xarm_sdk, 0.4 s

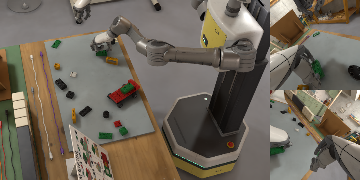R 694 -435 163, 0 0 -100, 90 43 0, 3, tips 17 37 122, 18 66 124, 7 47 80, -11 43 71. L 628 -301 35, 0 0 -100, -97 22 0, 30, tips 14 -19 122, 16 -83 124, 6 -47 80, -11 -44 72. Base. Camera 951 1218 1518, -22 -61 -76, -96 29 4
right.set_servo_cartesian([694.3, -434.8, 162.5, -179.7, 0.0, 115.3])
right.set_gripper_position(29)
right.move_thumb(17.3, 36.5, 122.5)
right.move_index(18.5, 65.7, 123.7)
right.move_middle(6.9, 46.8, 80.2)
right.move_ring(-10.7, 43.4, 71.1)
left.set_servo_cartesian([627.7, -300.7, 34.8, 179.9, 0.2, -102.8])
left.set_gripper_position(247)
left.move_thumb(14.4, -18.6, 122.5)
left.move_index(16.5, -82.9, 123.9)
left.move_middle(6.2, -46.8, 80.2)
left.move_ring(-10.9, -43.6, 71.7)
base.move(0.0, 0.0, 0.0)

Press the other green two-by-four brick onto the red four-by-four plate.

right.set_servo_cartesian([694.3, -435.0, 163.0, -179.8, 0.0, 115.3])
right.set_gripper_position(31)
right.move_thumb(17.8, 36.4, 122.5)
right.move_index(18.4, 65.7, 124.1)
right.move_middle(6.0, 46.9, 80.0)
left.set_servo_cartesian([627.3, -300.2, 31.2, 179.9, 0.2, -102.8])
left.set_gripper_position(245)
left.move_thumb(14.2, -18.8, 122.7)
left.move_index(16.4, -82.9, 123.9)
left.move_ring(-10.8, -43.6, 71.1)
